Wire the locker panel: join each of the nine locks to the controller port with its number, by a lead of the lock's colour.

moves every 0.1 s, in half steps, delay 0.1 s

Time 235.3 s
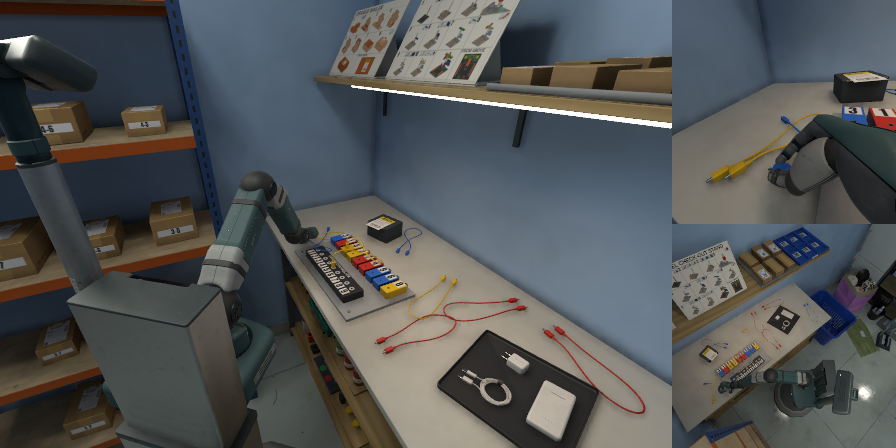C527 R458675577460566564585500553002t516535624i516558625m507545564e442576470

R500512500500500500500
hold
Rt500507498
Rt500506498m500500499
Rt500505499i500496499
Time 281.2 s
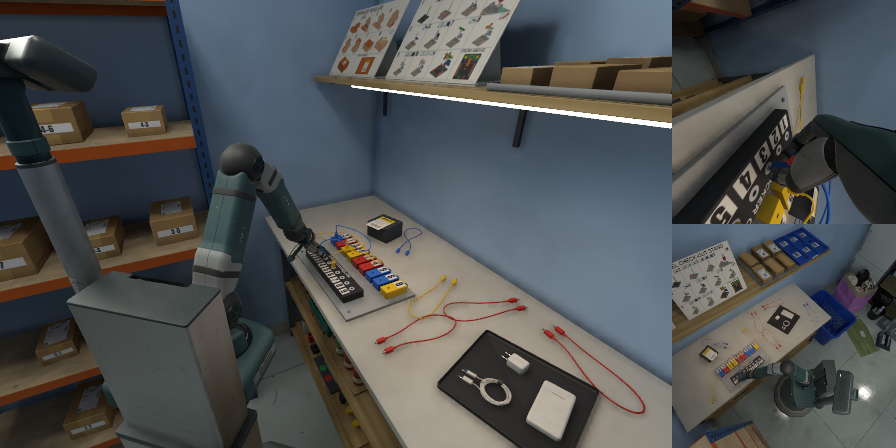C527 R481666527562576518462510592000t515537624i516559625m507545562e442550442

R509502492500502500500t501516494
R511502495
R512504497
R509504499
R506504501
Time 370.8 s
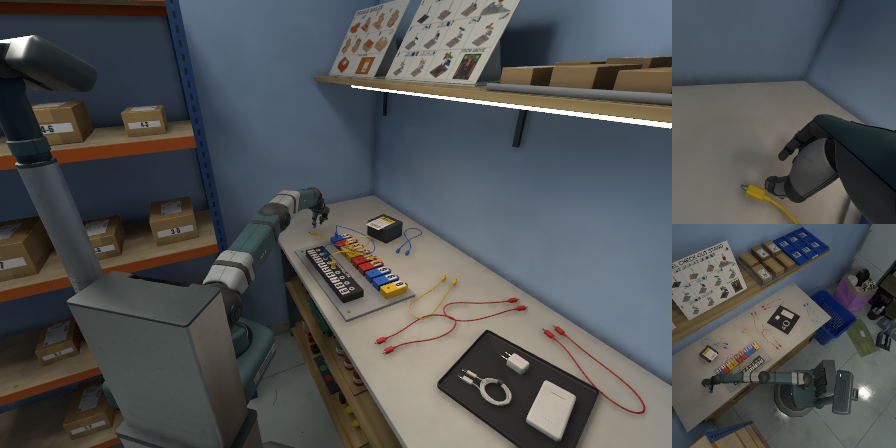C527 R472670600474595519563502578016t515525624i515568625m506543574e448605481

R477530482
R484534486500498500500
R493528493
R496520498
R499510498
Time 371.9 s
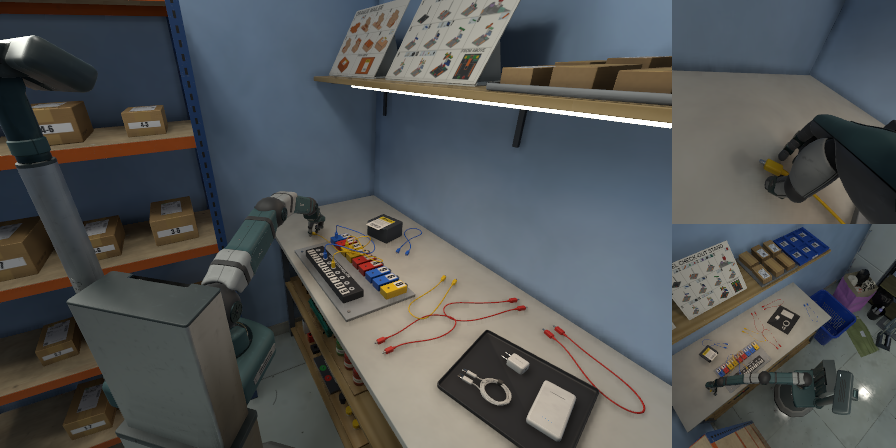C527 R468678596474595519561501579015t515526624i515568625m506543574e446600480

Rt500504500i500495500
Rt500504500i500495500
Ri500495500
Rt500504500i501495500
Rt500504500i501495500
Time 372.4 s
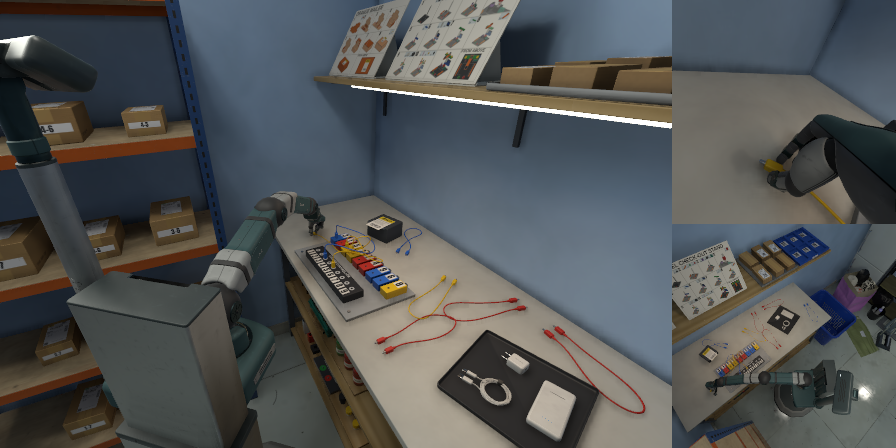C527 R468678596474595519561501579005t515532624i516561625m506543574e446600480

Rt500501500i500498500
Rt501506498i501493497m500500499
Rt501512496i502488495m500500497
Rt501515494i502485494
Ri502486495m500500497
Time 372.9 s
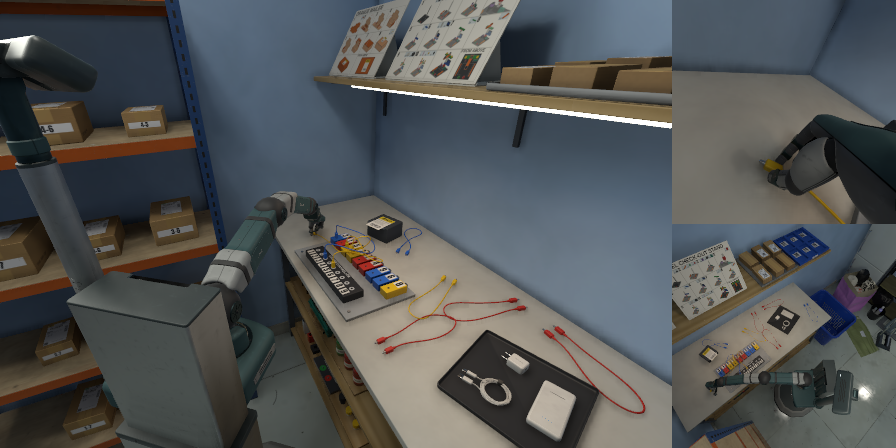C527 R468678596474595519561502579001t515534624i516557625m506543573e446600480

Rt501515495m500500497
Rm500500497
Ri503485494m500500497
hold
R500498500m500500497
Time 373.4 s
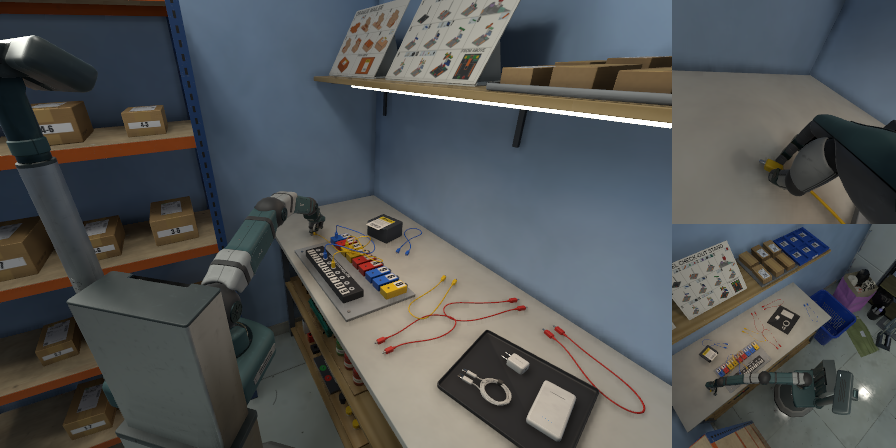C527 R468678596474595519561501579001t515535624i516558625m506544569e446600480

R500488500
R500472500499498498500t502515495m500500497
R499448498500496496500
R496426498500492493500m500501497
R492406495501486487500
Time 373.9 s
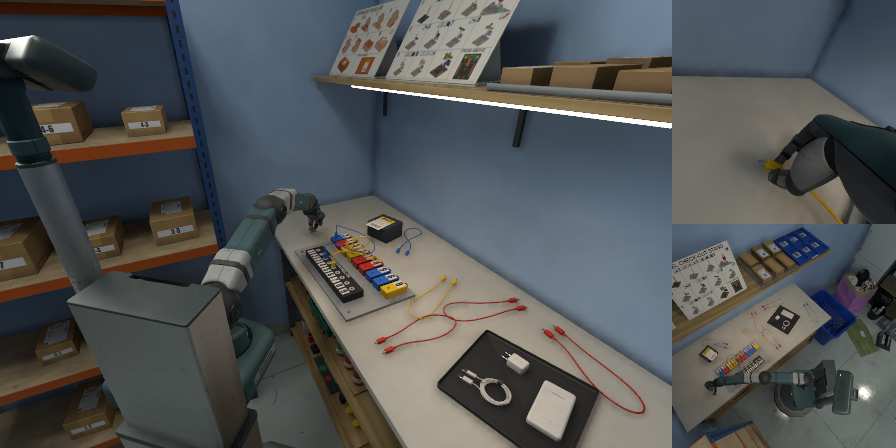C527 R468672596475595518560501580001t515535624i517557625m506544565e446596480

R491396494501480483500
R490390495503478482500
R490392495503480482500
R494392490503480482500
R498392482502480480500
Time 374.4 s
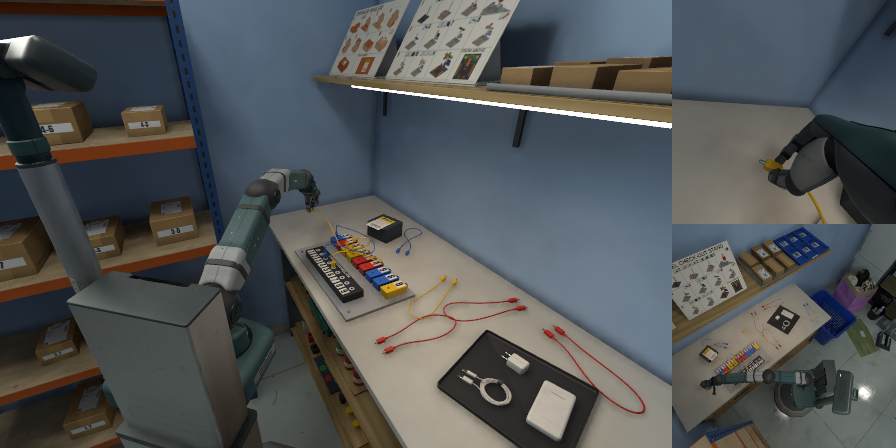C527 R466644595486598517545491589001t515535624i517557625m506545563e443582474

R506394472506482480500
R514400463508484479500
R521406451509488477500
R527410445511490479500
R531416440511492479500
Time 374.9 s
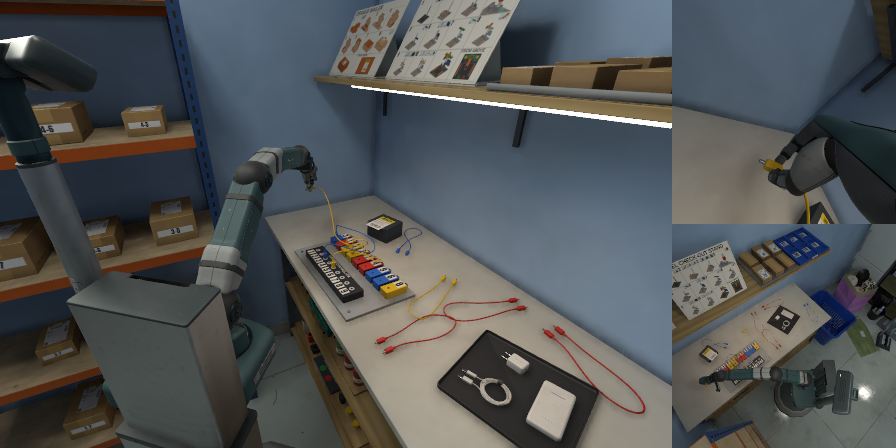C527 R468619588501598521529479594001t515535624i517557625m506545563e441565461

R535420435511494476500
R537422434511494476500t503515495i501486495
R536426433510494475500
R533448429507492470500
R527478426503490467500
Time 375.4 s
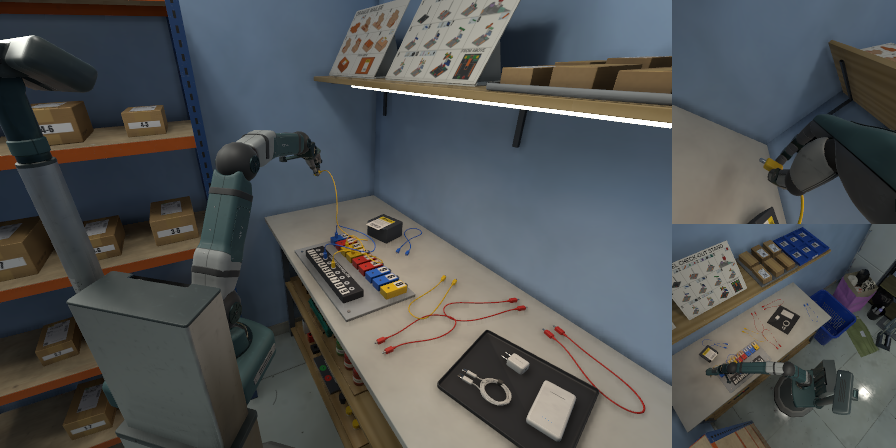C527 R478596571520592533516464592001t516535624i516557625m506545563e439549441

R515524434496488467500
R506566442490486469500
R501590452487486472500
R496598455487486475500
R494602457487486475500
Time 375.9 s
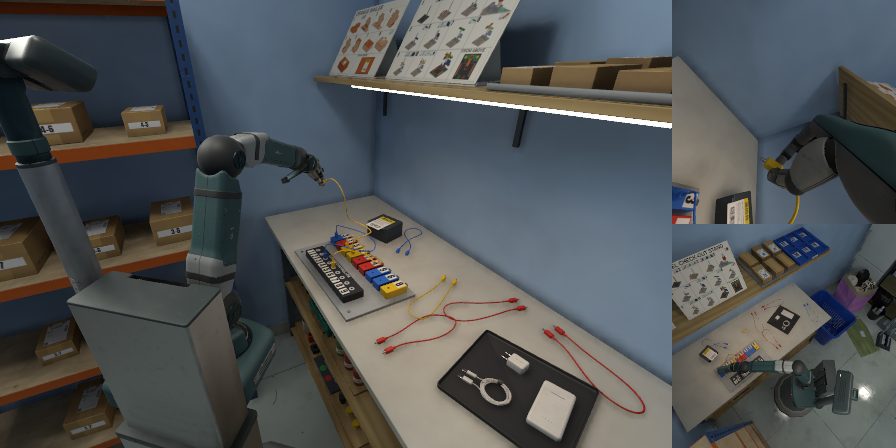C527 R483600553543583535494464593001t517535624i516558625m506545563e436543427

R492602458486484474500
R492600458485486476500
R493596459486486478500
R494592468488488481500
R497586476490490485500t500514495
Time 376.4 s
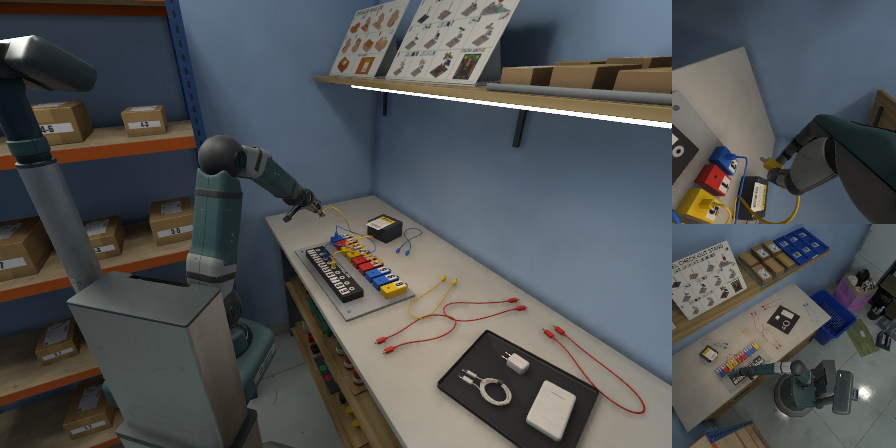C527 R481627542557575532475479594001t517535624i516558625m506545563e436543429

R497578483493492488500
R498566489495494489500
R498550494496496493500
R500532496498498497500
R501516497499498498500
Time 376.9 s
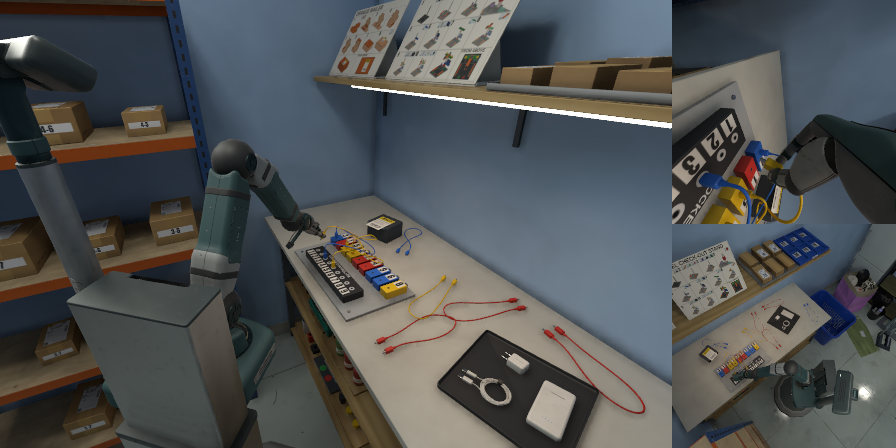C527 R481649536564569532464490593001t516535624i516558625m506545563e439547438

hold
R500500500
hold
hold
R500508500497498499500
R501520502493498497500
